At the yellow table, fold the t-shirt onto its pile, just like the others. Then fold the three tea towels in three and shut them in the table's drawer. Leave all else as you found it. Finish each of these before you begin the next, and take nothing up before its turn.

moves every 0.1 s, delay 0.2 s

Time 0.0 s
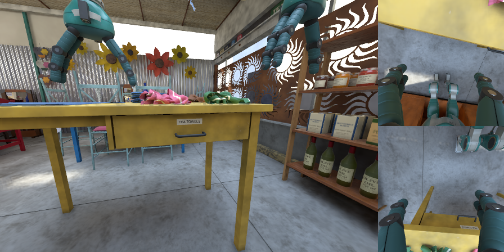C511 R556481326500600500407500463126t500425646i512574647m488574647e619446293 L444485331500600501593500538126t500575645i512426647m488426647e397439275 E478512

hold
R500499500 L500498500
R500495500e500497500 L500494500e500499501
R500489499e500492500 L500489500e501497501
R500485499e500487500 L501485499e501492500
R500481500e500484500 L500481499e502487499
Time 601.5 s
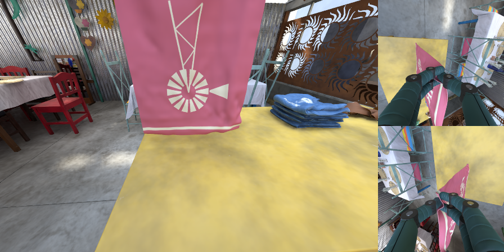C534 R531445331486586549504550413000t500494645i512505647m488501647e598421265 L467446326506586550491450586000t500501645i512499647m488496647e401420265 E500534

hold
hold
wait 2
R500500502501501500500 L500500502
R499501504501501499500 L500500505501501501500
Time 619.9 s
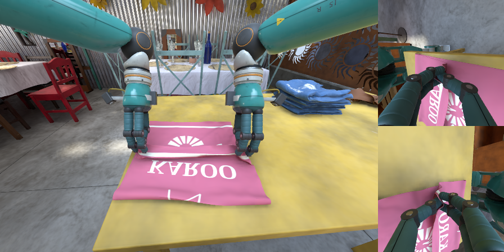C535 R532555305500587450499450413000t500494645i512504647m488501647e582476286 L469555309500587450501550587000t500501645i512499646m488496647e422479287 E500535

L500500500
L500500500499500500500
hold
hold
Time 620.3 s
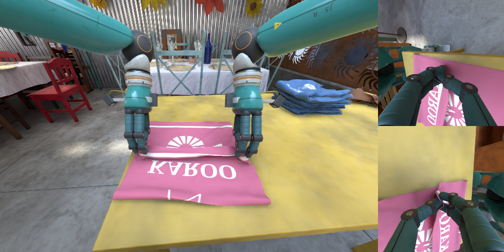C535 R532555305500587450499450414000t500494645i512504647m488501647e582476286 L469556309500587450501550587000t500501645i512499646m488496647e422479287 E500535

R500500501 L500500501
R500500502 L500500502
R500500503 L500500502
R500501504 L500501503
R500501505 L500501505
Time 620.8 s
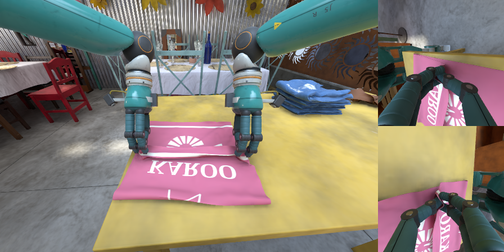C535 R532556305500587450499450413000t500494645i512504647m488501647e581477286 L469556310500586450501550586000t500501645i512499646m488496647e423479287 E500535

R500501505 L500501505
R500501506 L500501505
R500501506 L500501505
R500501506 L500501505
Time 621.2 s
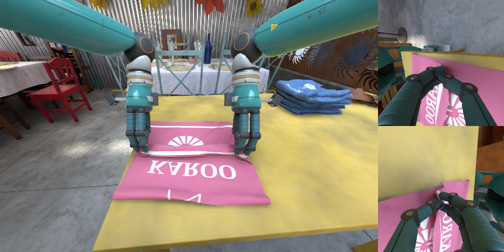C535 R532556308500587450499450413000t500494645i512504647m488501647e580477286 L469556312500586450501550586000t500501645i512499646m488496647e425480287 E500535

R500501506 L500501505
R500501506 L500501505
R500501505 L500501504
R500500503 L500500503
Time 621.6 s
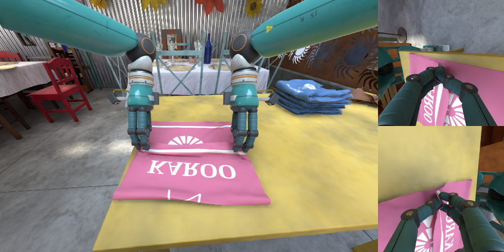C535 R532556310500586450499450414000t500494645i512504647m488501647e577478287 L469556314500586450501550586000t500501645i512499646m488496647e427481287 E500535

R500500502 L500500502
hold
hold
hold
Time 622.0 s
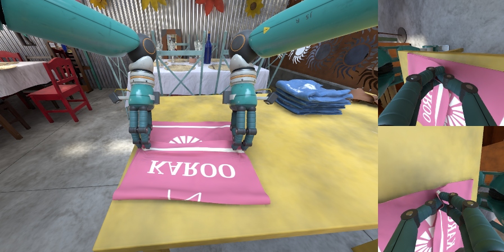C535 R532556311500587450499450413000t500494645i512504647m488501647e576478287 L469557315500586450501550586000t500501645i512499646m488496647e428481288 E500535

Rt500522487i500483491m500484490 Lt500480487i500516491m500517491
R500500500501500500500t500508494i500495496m500497496 L500500500501500500500t500495494i500502496m500504495
R500500501502500500500t500492499i500509499m500513499 L500500501502500500500t500512500i500488500m500490499
R500499501502500500500t500486500i500514500m500518500 L500499501502500500500t500519501i500487500m500486500
R500499501502500500500t500485501i500515501m500518501 L500499501502500500500t500521503i500481503m500483502
R500500501503500500500t500491501i500509501m500510501 L500500501503500500500t500519502i500480502
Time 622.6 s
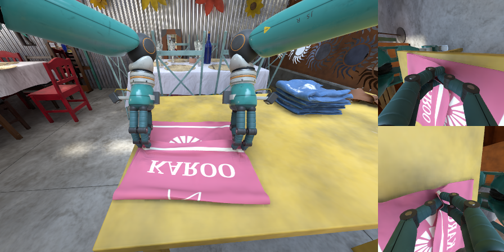C535 R532556312500588452499452412005t500488644i512511645m488510645e577478287 L469557315500588452501548588000t500508643i512495644m488489646e427481287 E500535

R500500501503500500500t500497501m500503501 L500500501503500500500t500505501i500491501m500496501
R500499501502500500500i500500501 L500500501502500500500t500499500i500498500m500501500
R500499501502500500500t500501500i500499500 L500500501502500500500i500502500
Lt500498500m500501500
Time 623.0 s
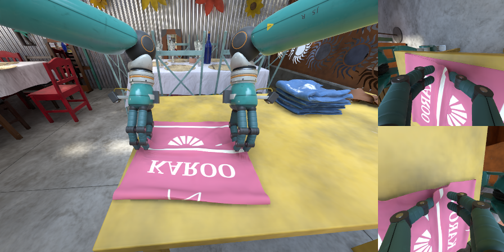C535 R532556312500589455499455411023t500479646i512520647m488520647e579477287 L469556316500589455501545589026t500522646i512479646m488480647e425480287 E500535

hold
hold
R500500502502500500500 L500500502502500500500
R499500504505500500500 L500500504505500500500e495492501
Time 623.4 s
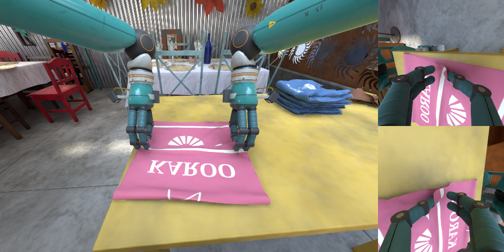C535 R532556312500590456499456410022t500480645i512519647m488519647e579476286 L469556316500590456501544590023t500521646i512481646m488481647e425479287 E500535

R499500506508500500500 L501500505508500500500
R499501507510500500500 L501500506510500500500
R498500510513500500500 L501500510513500500500
R498501512514500500500e507488498 L501502512514500500500
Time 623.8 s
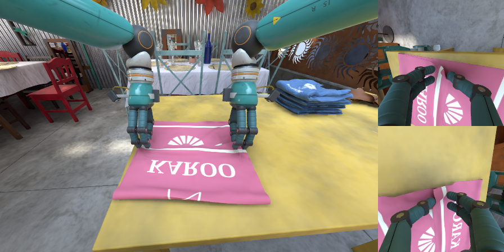C535 R532556315500594466499466406022t500480645i512519647m488519647e582474286 L469556318500594466501534594023t500520646i512481646m488481647e421476287 E500535

R499502513513500500500 L501503512513500499500
R500502514513500500500 L501502513513500499500
R499501515512500500500 L501501513512500500500
R499499514511501500500 L502499513511500500500
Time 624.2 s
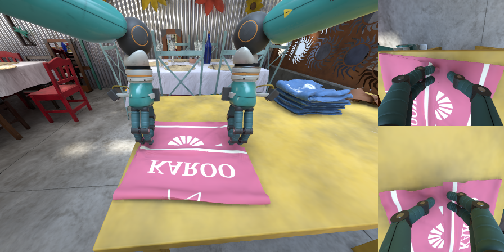C535 R532557321500599486499486401022t500480645i512519647m488519647e584470286 L470558324500599486501514599023t500520646i512481646m488481647e417473286 E500535

R499495513508501500500 L501495513508500500500
R500491511505500500500 L500491511505500500500
R499487507503500500500 L500487507503500500500
R500486501502500500500 L500487501502500500500
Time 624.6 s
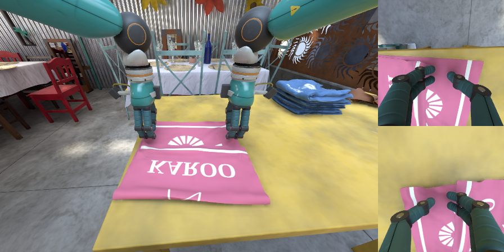C535 R531555327500600498499498400022t500480645i512519647m488519647e585468285 L470555330500600498501502600023t500520646i512481646m488481647e417471286 E500535

R500486496 L500486497
R500486494 L500486493
R500487492 L500486491e494487498
R500488490 L500488490
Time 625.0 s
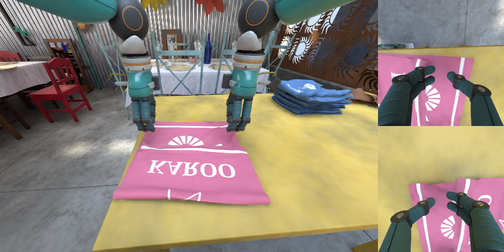C535 R531548326500600500499500400022t500480645i512519647m488519647e587464285 L470549328500600500501500600023t500520646i512481646m488481647e414467286 E500535

R500489488 L500489489
R500490487 L500491487
R499494486 L499494486
R500497485 L499497485
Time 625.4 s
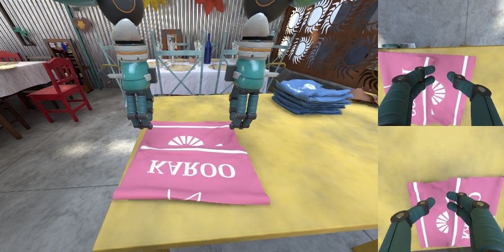C535 R531544321500600500499500400022t500480645i512519647m488519647e590460283 L470545324500600500501500600023t500520646i512481646m488481647e411463285 E500535

R500498485 L500498485
R500498485 L500498485
R500499484 L500499484
R500499484 L500499484
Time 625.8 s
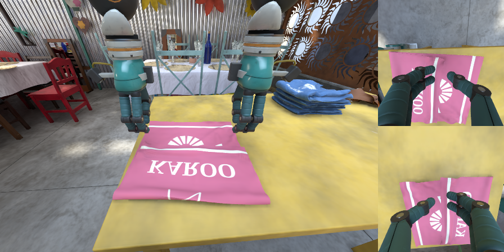C535 R531543314500600500499500400022t500480645i512519647m488519647e593459282 L470543317500600500501500600023t500520646i512481646m488481647e408461283 E500535

R500499484 L500499484
R500499484 L500499484
R500500484 L500499484e496494498
R500500484e503495498 L500500484
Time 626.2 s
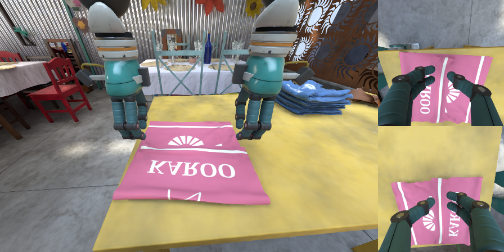C535 R531543307500600500499500400022t500480645i512519647m488519647e595457281 L470543309500600500501500600023t500520646i512481646m488481647e406460282 E500535

R500500484 L500499485
R500499484 L500500484
R500500484 L500500484
R500500484 L500500484
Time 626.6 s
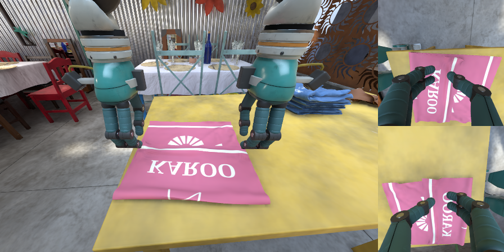C535 R531543300500600500498500400022t500480645i512519647m488519647e597456280 L470543303500600500501500600023t500520646i512481646m488481647e404458281 E500535

R500500485 L500500485
R500500485 L500500485
R500500487 L500500486
R501500489 L500500489
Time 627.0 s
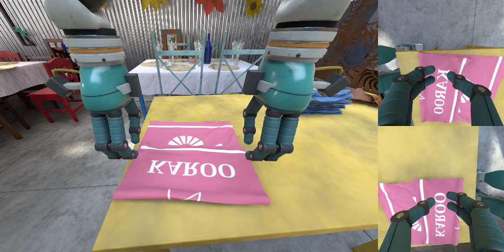C535 R531543293500600500499500400022t500480645i512519647m488519647e598456279 L470543296500600500501500600023t500520646i512481646m488481647e402458280 E500535

R501500492 L500500492
R500500494 L500500495
L500500497
hold
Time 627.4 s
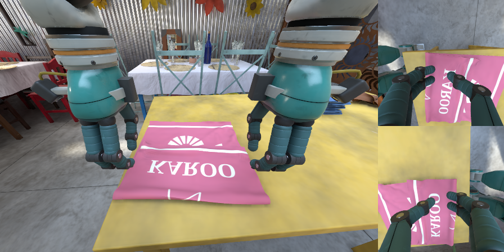C535 R531542290500600500498500400022t500480645i512519647m488519647e599455278 L470543293500600500501500600023t500520646i512481646m488481647e402458280 E500535

hold
hold
R500502498t500502500i500499500m500498500 L500501499t500498499i500501500m500502499
R500504497t500505499i500496499m500495499 L500503498t500494498i500504499m500505499
R500506496t500502500i500498500m500498500 L500506496t500498500i500501500m500502500
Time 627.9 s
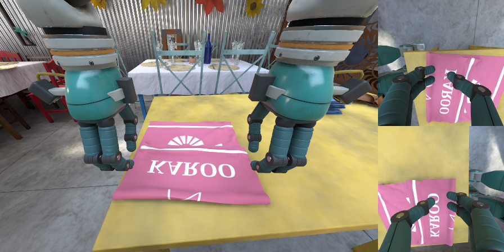C535 R531543289500600500499500400020t500481645i512518646m488518647e599456278 L470543292500600500501500600021t500519645i512481646m488482646e402458280 E500535

R500508495t500499500i500500501 L500508494t500495499i500504499m500504499
R501510493i500501500m500501500 L500509493500501500500t500502501i500500501m500499501
R501512492m500501500 L500510492
R501513491500501500500 L500512491
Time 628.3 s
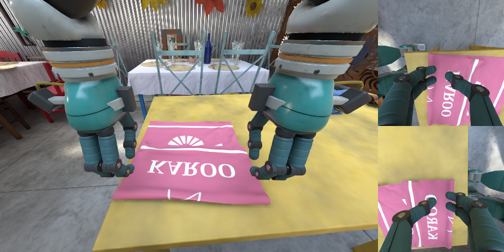C535 R531547287500600500499500400018t500481645i512517647m488517647e599458279 L470547290500600500502500600016t500517645i512483646m488484646e402460280 E500535

R500513491e498505502 L500512490m500499500
R500513491 L500512491
R501512492 L500511491500501500500
R501511492 L500510492
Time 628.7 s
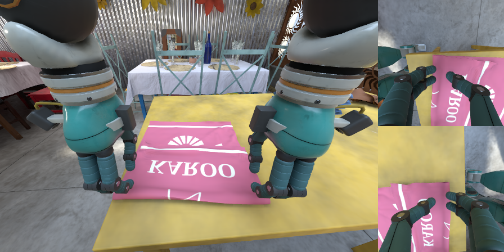C535 R531552284500600500498500400019t500481645i512517646m488517647e598461279 L470551286500600500502500600019t500518645i512483647m488483647e402463281 E500535

R501508494 L500508494
R500506495500501500500 L500506495
R500505497 L500504497e502500501
L500502499
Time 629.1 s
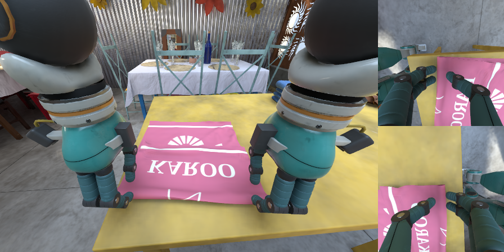C535 R532556280500600500497500400019t500481645i512517646m488517647e598464279 L470555283500600500503500600019t500519645i512483647m488483647e402466281 E500535

hold
R500500500
hold
L500501500
R500502500 L500502500
R500504500 L500504500
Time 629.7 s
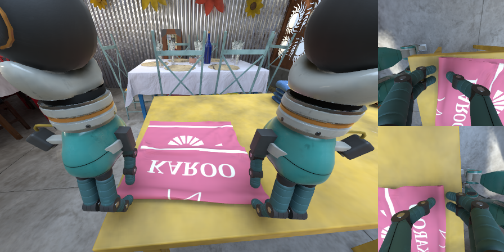C535 R532556280500600500497500400019t500481645i512517646m488517647e598464279 L470556283500600500503500600019t500519645i512483647m488483647e403466281 E500535

R500508500 L500508501
R500510500 L500510501
R500509500 L500508500
R500506500 L500505501
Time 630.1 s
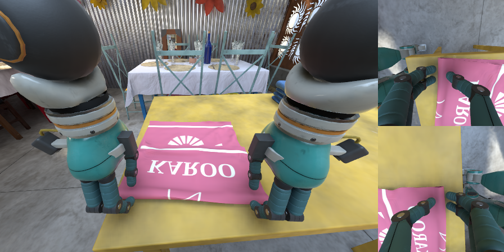C535 R532560280500600500497500400019t500481645i512517646m488517647e598466280 L470559283500600500503500600019t500519645i512483647m488483647e403468281 E500535

L500503501
hold
Rt500500501
R500501500
Rt500503501i500497501m500496500 Lt500498501i500505500m500505500
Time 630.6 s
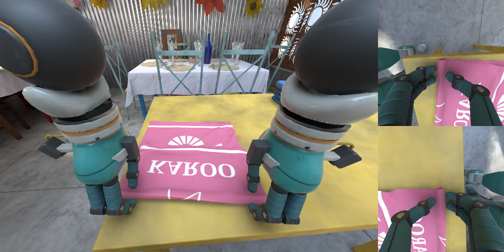C535 R532561281500600500497500400019t500481645i512517646m488517647e598467280 L470560284500600500503500600018t500517645i512483647m488483647e403469281 E500535

Rt500505500i500496500m500495500 Lt500497501i500506500
Rt500505500i500495500m500495500 L500502499t500496501i500506500m500505500
R500502499t500505500i500495500m500495500 Lt500495500i500506500m500506500
Rt500505500i500495500m500495500 Lt500495500i500506500m500506500
Rt500505500i500495500m500495500 L499503499t500495500i500506500m500506500
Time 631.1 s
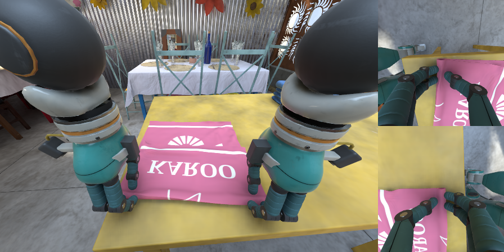C535 R532561281500600501497501400007t500487645i512512647m488511647e598467280 L470560284500600500503500600006t500513645i512490647m488489647e403469281 E500535

Rt500505500i500495500m500494500 Lt500498500i500507499m500506499
Rt500500499i500494500m500494500 Lt500501500i500507499m500507499
Rt500499499i500494499m500493499 Li500507499m500507499
Ri500493499m500492499 L499503499m500507499
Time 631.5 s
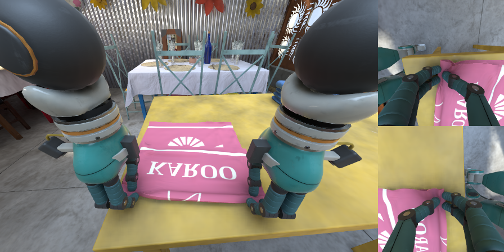C535 R532561280500600500497500400001t500489645i512508647m488507648e598467280 L470559284500600500503500600001t500512646i512494648m488494647e403469281 E500535

Ri500493499 Lt500490496i500509496m500507496
Rt500504498i500496498m500495497 Lt500480491i500515492m500514492
Rt500515494i500490495m500488494 Lt500473486i500520488m500519489
Rt500523489i500484491m500482490
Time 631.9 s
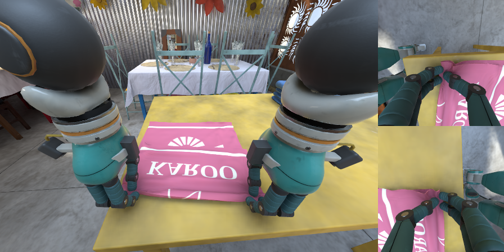C535 R532561280500600500497500400000t500488645i512503646m488502647e598468280 L470560284500600500503500600000t500510645i512498647m488497646e403469281 E500535

Rt500523488i500482490m500481490
Rt500522488
Rm500482490
hold
R501500501 L499501499500500500500
R501498501 L499500499
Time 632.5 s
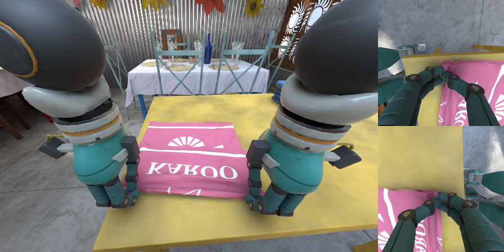C535 R531561280500600500497500400000t500492644i512502646m488501646e598468280 L470560284500600500503500600000t500510645i512497647m488497646e403469281 E500535

R501495501501500500500 L499498500501500500500
R501493501502500500500 L499495501
R500491501502500500500 L500492501502500500500
R500489501502500500500 L500491501
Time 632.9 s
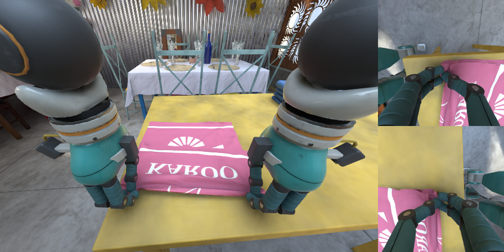C535 R532559281500600502497502400000t500492644i512502646m488501646e598466280 L470558284500600501503499600000t500510645i512498647m488497646e403468281 E500535

R501489502503500499500 L500490502503499500500
R501489503503500499500 L500490502503500500500t500477487
R500489503503500500500 L500490502503500500500
R500489503503500500500e500490499 L500489504504500500500
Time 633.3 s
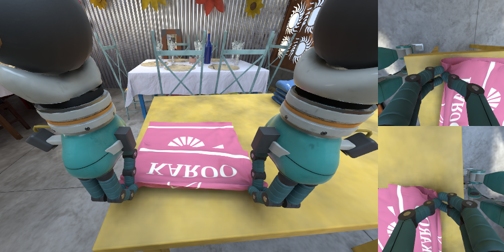C535 R532553282500600506497506400000t500492644i512502646m488501646e599463279 L470554285500600506503494600000t500510645i512498647m488497646e402465281 E500535

R500490504504500500500e499490500 L500489504504500500500
R500490505504500500500 L500490505503500500500
R500492504 L500492504503500500500
R500493503502500500500 L500493504
